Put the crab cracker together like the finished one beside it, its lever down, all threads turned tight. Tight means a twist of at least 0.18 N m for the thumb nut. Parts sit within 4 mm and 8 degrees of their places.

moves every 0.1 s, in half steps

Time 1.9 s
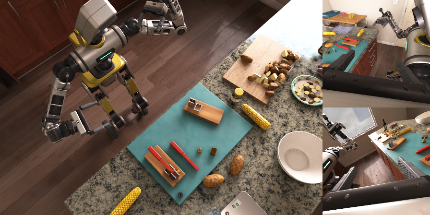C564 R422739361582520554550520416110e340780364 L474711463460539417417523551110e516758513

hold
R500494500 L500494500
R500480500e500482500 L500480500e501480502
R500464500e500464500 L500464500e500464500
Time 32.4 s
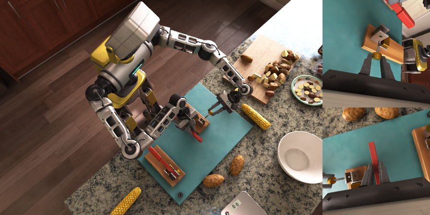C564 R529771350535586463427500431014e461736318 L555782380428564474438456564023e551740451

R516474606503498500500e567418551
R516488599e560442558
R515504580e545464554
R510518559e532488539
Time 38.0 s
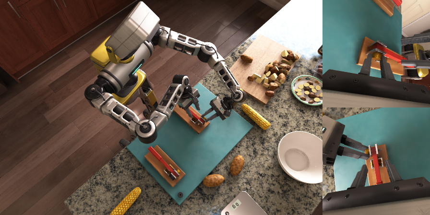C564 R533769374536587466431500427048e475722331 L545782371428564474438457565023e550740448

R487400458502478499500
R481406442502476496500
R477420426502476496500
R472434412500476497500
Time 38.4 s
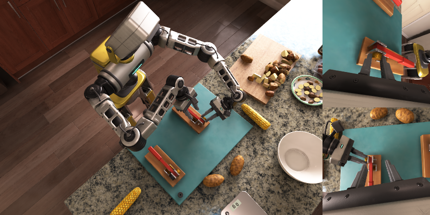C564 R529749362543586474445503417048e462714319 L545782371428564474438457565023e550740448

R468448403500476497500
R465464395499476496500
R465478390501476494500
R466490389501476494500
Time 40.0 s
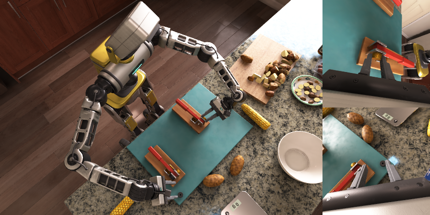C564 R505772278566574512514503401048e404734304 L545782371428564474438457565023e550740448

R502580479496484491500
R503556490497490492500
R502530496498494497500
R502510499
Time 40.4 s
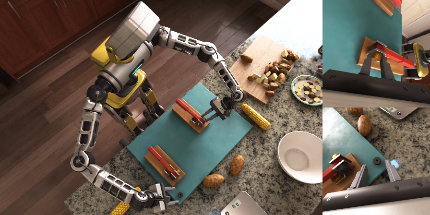C564 R505785275569571516523500403048e407740305 L545782371428564474438457565023e550740448

hold
hold
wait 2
R506508501
R514516502
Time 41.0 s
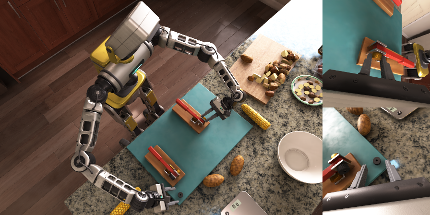C564 R506786275568571516523500403048e408740305 L545782371428564474438457565023e550740448

R525526504
R531530505500502500500
R523526506
R514516502
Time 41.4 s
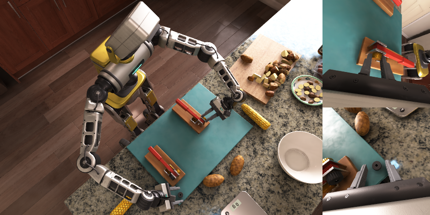C564 R512791276569571516523500403048e413743305 L545782371428564474438457565023e550740448

R507508503
hold
R500500500
R499500498500500500460
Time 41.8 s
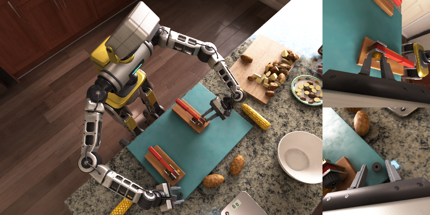C564 R512792277569571516522500403048e413744305 L545782371428564474438457565023e550740448

R500500500499500498460
R500500500502500499473
R500500500
R500500500500500500500
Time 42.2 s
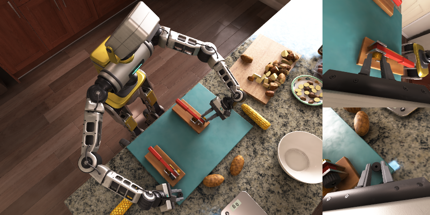C564 R512792277569571516522501403025e413744305 L545782371428564474438457565023e550740448

hold
hold
hold
hold
R498488501503502500500
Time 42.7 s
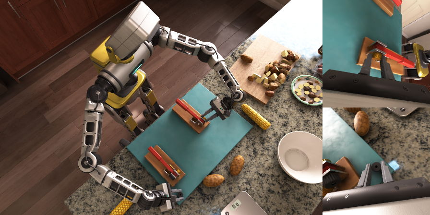C564 R512792277569571516522501403025e413744305 L545782371428564474438457565023e550740448

R497474502508506501500
R493448507520518503500
R488426518531530505500
R486412536543540509500
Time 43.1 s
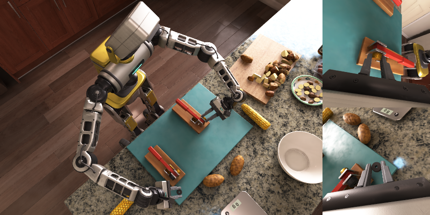C564 R510779279569570517505518402025e409739304 L545782371428564474438457565023e550740448

R489410554554548511500
R497420576559554510500
R505436594560554512500
R513454606561554513500
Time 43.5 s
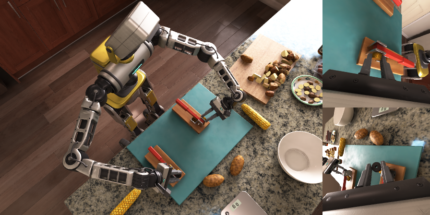C564 R510763297571568519467555424025e402733304 L545782371428564474438457565023e550740448

R519470611562552512500
R526486614561552513500e508490497
R528500613561550513500e524492496
R533512609559550515500
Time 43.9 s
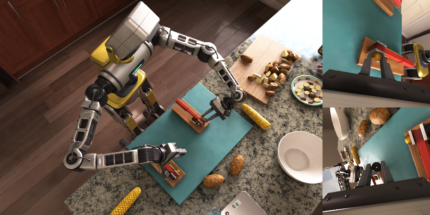C564 R516762321572566521439574472025e404730304 L545782371428564474438457565023e550740448

R533522606559550515500
R536534604561550513500
R540546599562550515500
R543556592560550516500
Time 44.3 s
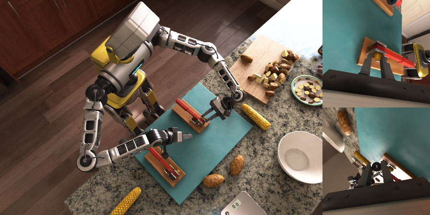C564 R524770344573564524431567528025e415735303 L545782371428564474438457565023e551740448

R545562581558548516500
R542556563547538511500
R536542548533526509500
R526524530519516506500
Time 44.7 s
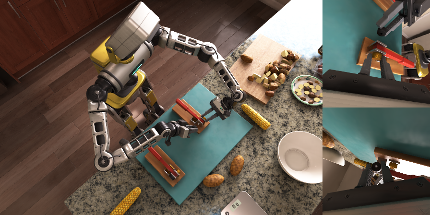C564 R533781357573563525438547563025e429746306 L545782371428564474438457565023e551740448

R517510517e522528514
R507502507
R502500503
hold
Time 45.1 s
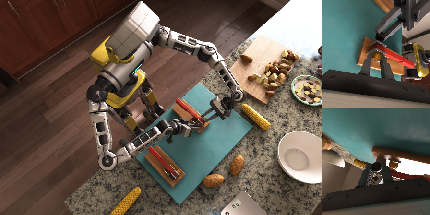C564 R535781358574563525439546564025e432750308 L545782371428564474438457565023e550740448

hold
R500500500
R501502502e501512504 L499500498
R505502504
R507502507
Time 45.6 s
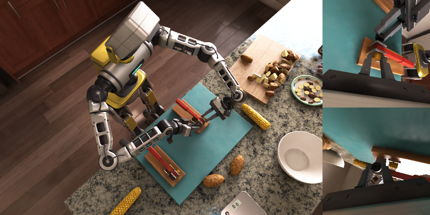C564 R535781359574563525439546564025e432751309 L545782371428564474438457565023e550740448

R509500509
R510500510
R510500510
R507502507504502502500 L499500498496500498500
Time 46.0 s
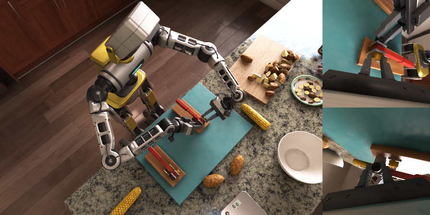C564 R537781361574563525439546564025e435752310 L545782371428564474438457565023e550740448

R504502502518502519500 L500502497478500479500
R501502502537500535500 L502502496457500459500
R501502504551500548500 L502500496440500447500
R501502504560502558500 L502500496432502438500
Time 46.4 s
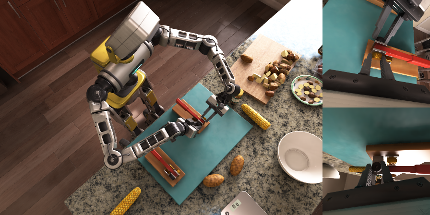C564 R537782361558570541432515572025e439750310 L546782370447571454430494572023e553741464

R499502506570502568500 L502498496430502435500
R499498506575502572500 L502498496430504435500
R499498506578502572500 L502496496432504435500
R499496506575502569500 L500496497436504440500
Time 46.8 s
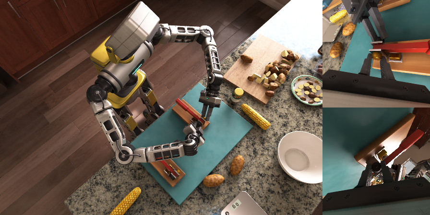C564 R537781362522558578444442559025e452752317 L547782369480556419446562556023e550746485

R501494504566502563500 L500494497443504447500
R500496503557500553510 L499496498454502459500e481528528
R500496503535500532508 L497498500473500475500
R501498502514502512500 L497500500
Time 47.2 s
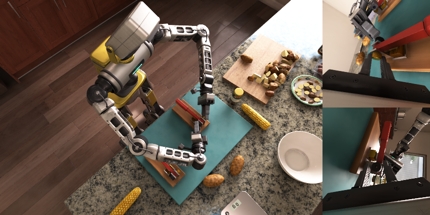C564 R536781363506528596473408528033e464755327 L547781369493529405470591530023e546752492

hold
R500500500496500498500 L497500500505502504500
R501502502474500477500 L496502498523502523500
R504504502448500451500 L496504501547502545500
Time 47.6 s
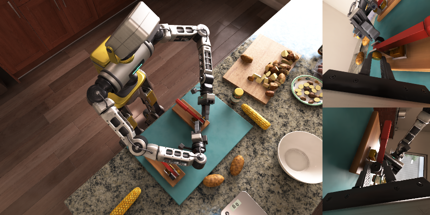C564 R537781363508534594468412534033e462755325 L547781369491535407466587536023e547750491

R504504499434500437500 L497506502564500560500
R503502498427500431500 L497506502570498565500
R503502498423500429500e432482455 L497506502574498570500
R503502498424500426500 L495504503575500572500
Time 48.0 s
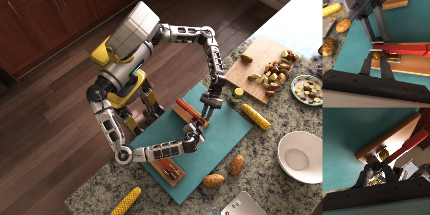C564 R538782362534568565436466569033e448750314 L546782369466566434435534568023e552743477

R503500498431500433500 L495500503573500569500
R502498499442500445500 L495500503568500562500
R503496500452498453500 L495500503560500553500
R503498500460498460500e480526502 L497500502548500544500
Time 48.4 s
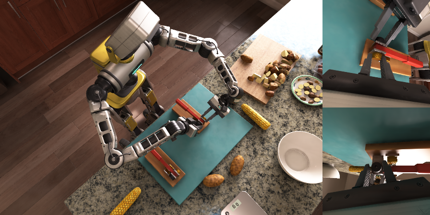C564 R538781362565568534434528570033e439748310 L546782370432567469435466568023e552740452

R502500499470500472467 L497498502533500530500
L497498500515500514500
L499500498
R502498499
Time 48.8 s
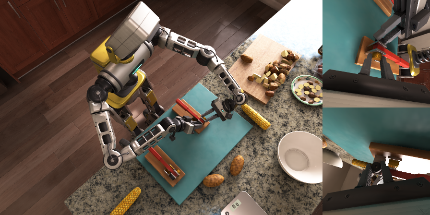C564 R538782362573564525438545565025e437752310 L545781371423560479442447562023e549740443

R500498500509500509500 L502502499489500488500
R500500500526500523500 L503502498469500470500
R500500503541502537500 L503504498453500455500
R500500503548502547500 L503502498443500447500
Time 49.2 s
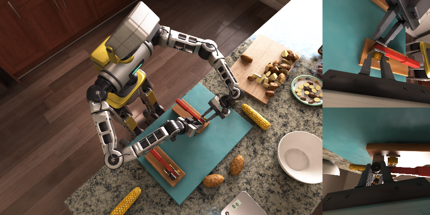C564 R538782362562569537433522571025e439750310 L546782370436569465434474570023e552740455

R500500503554502552500 L505502497438500443500
R498498504563502561500 L505502497434500437500e497514607
R498498504572502567500 L505500497430502432500
R498496504574502570500 L503498498428502433500
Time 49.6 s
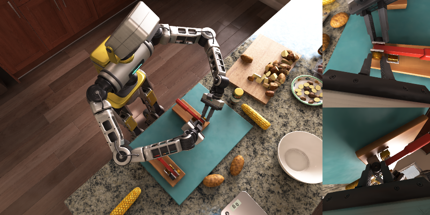C564 R538782363530565570437458566025e450752315 L547782369470565430436541565023e552743479

R498494504572502567500 L500498497432504435500
R500494503563502558500 L500496497440504442500
R498494501549502546500 L500498500453502455500e481526533
R500496500527500525500 L498498501476502476500
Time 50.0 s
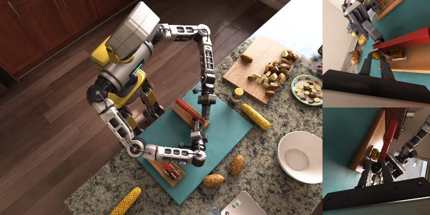C564 R537781363508534594467412534025e462755326 L547781369491535407464586536023e547750491

hold
hold
R500498497500502500510 L497502500
R500498497500502500508
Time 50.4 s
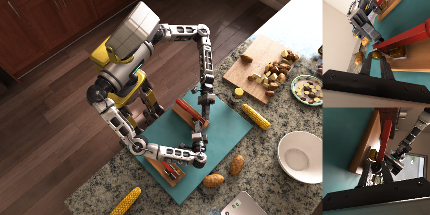C564 R537781364507530595470410531029e464755327 L547781369492533406467588534023e547751491

hold
hold
R498504501497500500500
R500504500480500482500 L497502500520500518500
